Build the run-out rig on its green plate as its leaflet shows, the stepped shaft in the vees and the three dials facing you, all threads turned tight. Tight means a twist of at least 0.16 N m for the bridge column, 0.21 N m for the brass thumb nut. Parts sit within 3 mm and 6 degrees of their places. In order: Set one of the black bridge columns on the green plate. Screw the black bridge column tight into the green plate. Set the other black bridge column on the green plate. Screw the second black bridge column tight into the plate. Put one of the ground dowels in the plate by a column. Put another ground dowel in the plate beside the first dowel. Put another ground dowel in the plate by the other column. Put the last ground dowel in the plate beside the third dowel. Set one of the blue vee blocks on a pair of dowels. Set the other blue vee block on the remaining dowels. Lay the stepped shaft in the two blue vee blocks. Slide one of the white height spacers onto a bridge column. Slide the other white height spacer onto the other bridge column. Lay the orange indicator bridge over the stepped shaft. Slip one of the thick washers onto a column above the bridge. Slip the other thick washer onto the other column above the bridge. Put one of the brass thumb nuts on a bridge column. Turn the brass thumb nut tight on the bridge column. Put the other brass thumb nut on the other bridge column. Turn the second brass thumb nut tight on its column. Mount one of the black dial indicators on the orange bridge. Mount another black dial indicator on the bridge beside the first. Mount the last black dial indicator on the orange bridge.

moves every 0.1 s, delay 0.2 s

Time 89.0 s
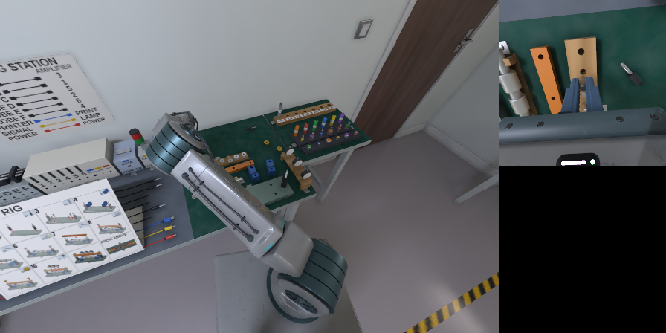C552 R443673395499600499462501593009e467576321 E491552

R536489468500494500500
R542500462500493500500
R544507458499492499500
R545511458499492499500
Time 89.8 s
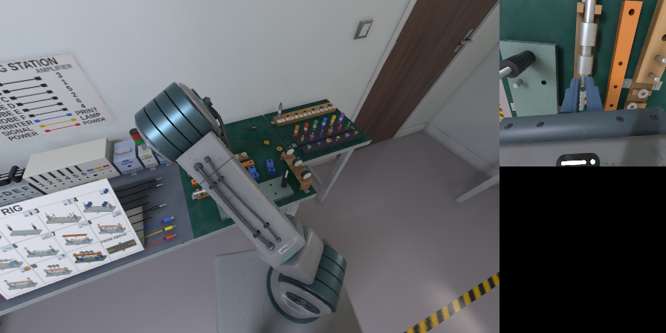C552 R474670367498600500446499584009e479547308 E491552

R524515478
R514513488500498500500
R505508495
hold
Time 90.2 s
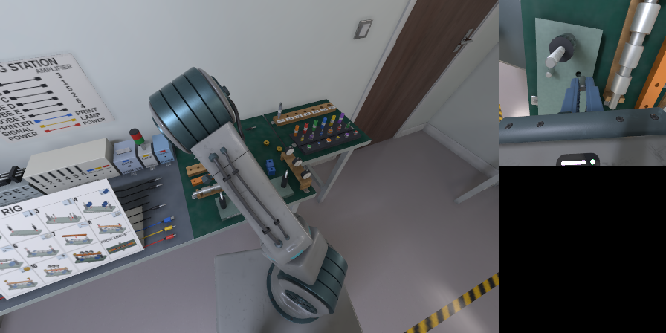C552 R487676356498600499441500580009e485542309 E491552

R500500500
hold
R500501500
R500503500
R500505500
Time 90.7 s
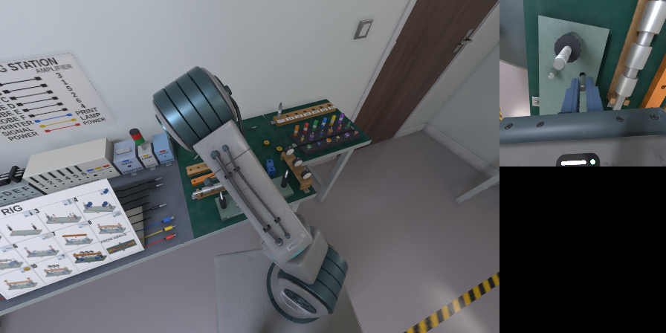C552 R488677355499600499440500580009e486543310 E491552

R500505500
R500505500
R500505500
R500506500
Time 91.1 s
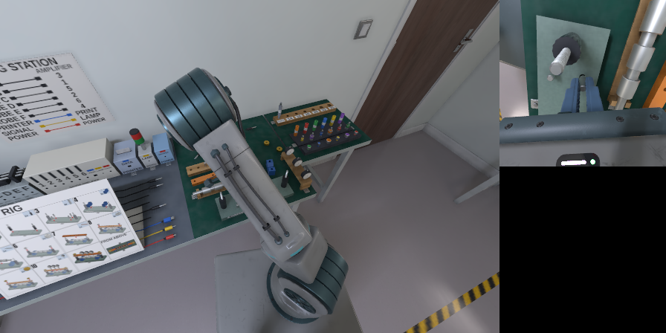C552 R488679355499600499440500580009e486544311 E491552

R500506500
R500505500
R500505500
R500505500
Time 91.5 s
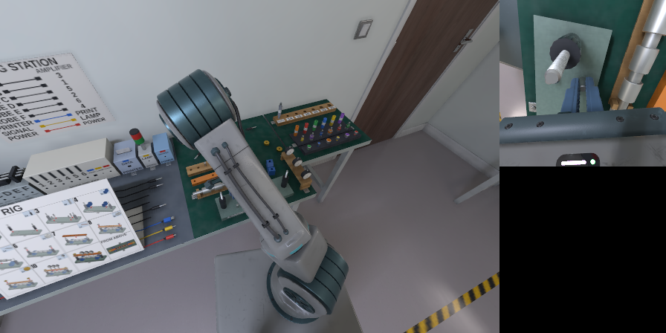C552 R487682355499600499440500580009e486545313 E491552

R500504500
R500500500
hold
hold
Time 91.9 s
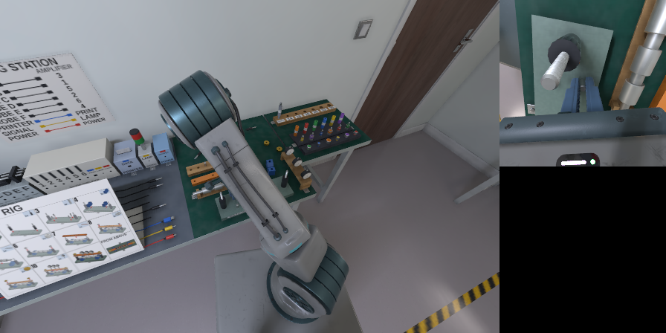C552 R487683355498600499440499580009e485546315 E491552

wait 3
R500500500500500500510
R500500500500500500508
hold
hold
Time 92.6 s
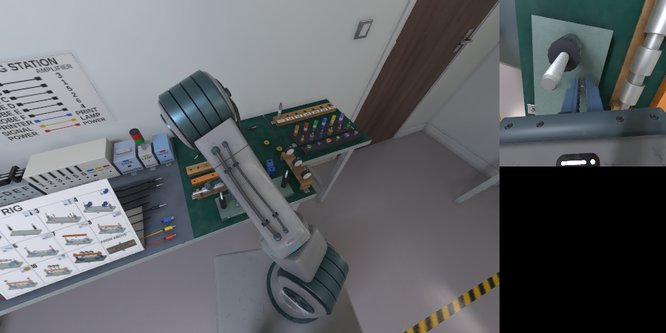C552 R487683355498600499440500580018e485546314 E491552

R501498500
R501488500
R500477500
R498469502
